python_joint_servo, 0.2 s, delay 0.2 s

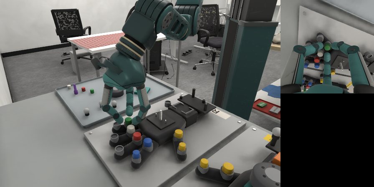R joints -70 29 79 -24 -76 -143, 294 465 64, 0 0 -100, -85 -53 0, 26, tips 0 -21 152, 18 10 153, -18 11 153. Torso joints 717. Base. Camera 211 845 332, 12 -88 -47, -99 -12 -3
arm.servo_j([-1.225, 0.499, 1.380, -0.420, -1.318, -2.493])
arm.gripper.move(0.026)
arm.move_thumb(0.000, -0.021, 0.152)
arm.move_index(0.018, 0.010, 0.153)
arm.move_middle(-0.018, 0.011, 0.153)
torso.move(0.717)
base.move(0.000, 0.000, 0.000)

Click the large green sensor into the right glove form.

arm.servo_j([-1.225, 0.495, 1.362, -0.423, -1.296, -2.483])
arm.gripper.move(0.015)
arm.move_thumb(0.000, -0.015, 0.152)
arm.move_index(0.013, 0.007, 0.153)
arm.move_middle(-0.013, 0.007, 0.153)
